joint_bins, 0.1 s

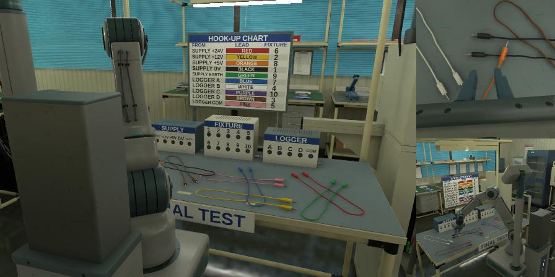R joints -36 24 -4 110 -27 28 58, 546 252 82, 43 -2 -90, -5 -100 -1, 28. Torso joints 414. Base. Camera -499 -311 466, 93 26 -28, 27 -96 0

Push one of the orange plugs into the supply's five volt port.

124 133 120 128 122 124 139 64 128 128 128 128
